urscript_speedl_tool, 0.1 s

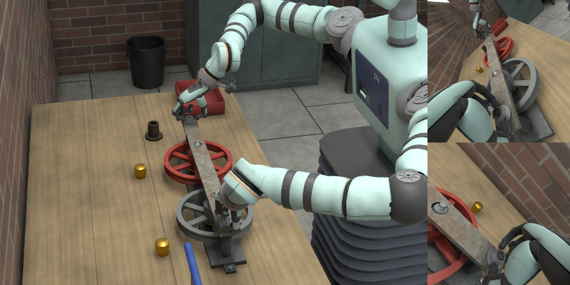R -60 870 1486, 0 100 1, -99 1 -16, 16, tips 14 20 90, 15 61 92, 6 38 58. L 32 870 1050, 1 100 -1, 47 -1 -88, 15, tips 14 -21 90, 14 -60 92, 6 -37 55. Base. Camera 970, 0 53 85, 100 0 0

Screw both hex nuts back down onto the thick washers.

speedl(in_tool([-0.004, -0.004, -0.004, 0.01, -0.04, -1.91]), a=5) # right
rq_move(205) # right
set_thumb([0.000, 0.000, 0.000]) # right
set_index([0.000, 0.000, 0.000]) # right
set_middle([0.008, -0.006, 0.017]) # right
speedl(in_tool([-0.005, -0.002, 0.004, -0.04, -0.02, -1.80]), a=5) # left
rq_move(207) # left
set_thumb([0.000, 0.000, 0.000]) # left
set_index([0.000, 0.000, 0.000]) # left
set_middle([0.000, -0.001, 0.018]) # left
set_base([0.000, 0.000, 0.00])
